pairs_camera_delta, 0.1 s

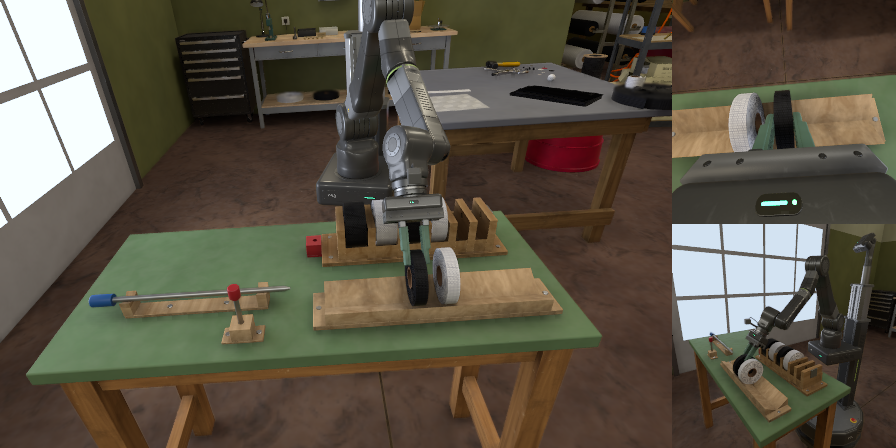R 155 67 778, 7 99 -11, -100 7 -1, 25. Base. Camera 580, -5 -86 -51

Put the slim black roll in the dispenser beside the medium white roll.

position x=-1 y=-15 z=-1 rotation rx=+0.1 ry=+0.0 rz=-0.1 grip=-10 | base forward=+0 left=+0 turn_left=+0.0
